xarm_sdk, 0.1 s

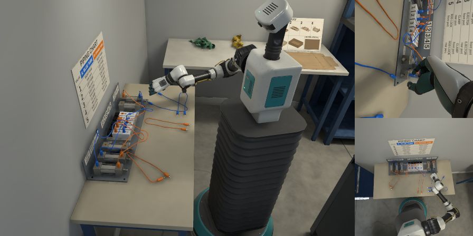R 453 -452 959, 39 -57 -72, 83 56 1, 13, tips 15 27 124, 15 66 125, 7 44 74, -10 40 66, -21 39 60. Base. Camera 607 956 1864, -17 -77 -61, -98 20 2
arm.set_servo_cartesian([453.2, -451.9, 958.9, 179.5, 43.7, 123.6])
arm.set_gripper_position(117)
arm.move_thumb(15.4, 26.9, 124.1)
arm.move_index(15.4, 66.5, 124.9)
arm.move_middle(6.5, 43.6, 74.4)
arm.move_ring(-9.7, 40.0, 66.1)
arm.move_little(-20.9, 39.3, 59.8)
base.move(0.0, 0.0, 0.0)

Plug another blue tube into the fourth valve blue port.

arm.set_servo_cartesian([447.0, -451.5, 921.0, 179.4, 52.2, 131.8])
arm.set_gripper_position(116)
arm.move_thumb(15.6, 26.8, 124.1)
arm.move_index(15.3, 66.7, 124.9)
arm.move_middle(6.5, 43.5, 74.4)
arm.move_ring(-9.8, 39.9, 65.9)
arm.move_little(-21.1, 39.3, 59.3)
base.move(0.0, 0.2, 0.0)
